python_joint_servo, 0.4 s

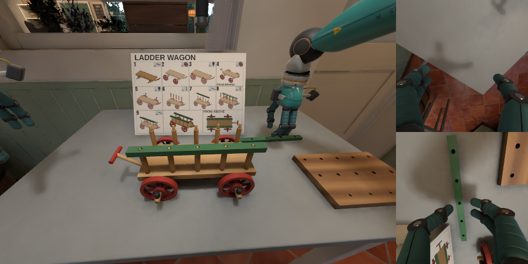R joints 87 51 -101 68 -77 60 31, 555 -283 799, 0 1 -100, -100 1 0, 31, tips 0 -25 146, 12 23 147, -12 24 147. L joints 73 83 -77 102 -88 72 -112, 439 379 881, 1 0 -100, -85 -53 0, 118, tips 0 69 145, 12 -67 147, -12 -67 147. Torso joints 480. Base. Head -3 36. Camera 196 -5 1051, 81 -4 -58, -5 -100 0
right.servo_j([1.515, 0.899, -1.758, 1.180, -1.342, 1.055, 0.545])
right.gripper.move(0.031)
right.move_thumb(0.000, -0.025, 0.146)
right.move_index(0.012, 0.023, 0.147)
right.move_middle(-0.012, 0.024, 0.147)
left.servo_j([1.271, 1.445, -1.336, 1.778, -1.544, 1.251, -1.961])
left.gripper.move(0.118)
left.move_thumb(0.000, 0.069, 0.145)
left.move_index(0.012, -0.067, 0.147)
left.move_middle(-0.012, -0.067, 0.147)
torso.move(0.480)
base.move(0.000, 0.000, 0.000)
head.move(-0.051, 0.620)

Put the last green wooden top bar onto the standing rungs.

right.servo_j([1.502, 0.885, -1.758, 1.164, -1.347, 1.043, 0.544])
right.gripper.move(0.032)
right.move_index(0.012, 0.024, 0.147)
left.servo_j([1.270, 1.444, -1.336, 1.777, -1.543, 1.251, -1.962])
left.move_thumb(0.000, 0.068, 0.145)
head.move(-0.053, 0.619)
